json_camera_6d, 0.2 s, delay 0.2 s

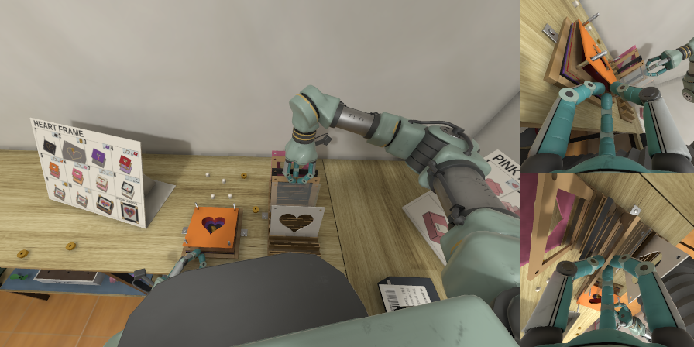R 112 14 656, -1 72 69, -4 69 -72, 8, tips 0 -14 147, 11 6 147, -8 5 147. L -182 238 606, 46 -62 63, 0 -71 -70, 9, tips 0 14 146, 10 -7 146, -10 -7 146. Base. Camera 668, 0 -65 -76
{"right": {"position": [0.112, 0.014, 0.656], "rotation": [0.999, 0.033, -0.026, -0.041, 0.691, -0.721], "gripper": 0.008, "thumb": [0.000, -0.014, 0.147], "index": [0.011, 0.006, 0.147], "middle": [-0.008, 0.005, 0.147]}, "left": {"position": [-0.182, 0.238, 0.606], "rotation": [-0.889, -0.323, 0.325, 0.003, -0.713, -0.701], "gripper": 0.009, "thumb": [0.000, 0.014, 0.146], "index": [0.010, -0.007, 0.146], "middle": [-0.010, -0.007, 0.146]}, "base": [0.000, 0.000, 0.000]}

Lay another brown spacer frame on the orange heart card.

{"right": {"position": [0.109, -0.029, 0.619], "rotation": [0.999, 0.033, -0.026, -0.042, 0.691, -0.721], "gripper": 0.020, "thumb": [0.000, 0.014, 0.131], "index": [-0.019, -0.011, 0.123], "middle": [0.020, -0.011, 0.122]}, "left": {"position": [-0.172, 0.209, 0.597], "rotation": [-0.889, -0.284, 0.358, 0.011, -0.797, -0.604], "gripper": 0.012, "thumb": [0.000, 0.014, 0.146], "index": [0.012, -0.007, 0.146], "middle": [-0.012, -0.007, 0.146]}, "base": [0.000, 0.000, 0.000]}
